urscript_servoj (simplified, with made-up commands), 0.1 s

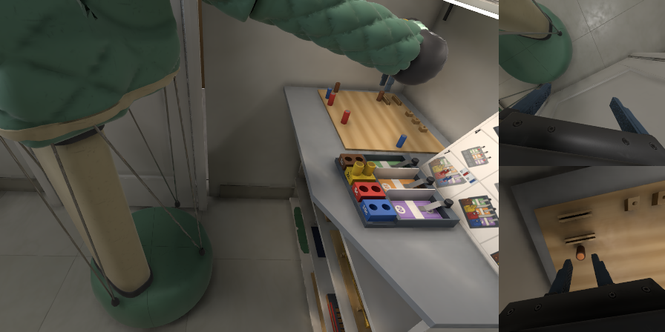R joints 63 47 -66 68 72 -86 66, 915 -490 862, 0 0 -100, -73 -68 0, 36. L joints -67 -12 23 138 17 -73 -26, 14 352 656, 0 0 -100, 0 100 0, 110. Torso joints 737. Base. Camera -295 -707 1306, 61 44 -65, 63 -77 7
right: servoj([1.0979, 0.8144, -1.1583, 1.1937, 1.2546, -1.5056, 1.1482])
right: rq_move(171)
left: servoj([-1.1641, -0.2125, 0.4027, 2.4137, 0.3013, -1.2698, -0.4458])
left: rq_move(0)
set_torso([0.737])
set_base([0.000, 0.000, 0.0000])

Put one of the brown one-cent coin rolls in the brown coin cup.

right: servoj([1.1014, 0.8088, -1.1603, 1.1858, 1.2503, -1.5019, 1.1467])
set_base([0.000, 0.000, -0.0001])
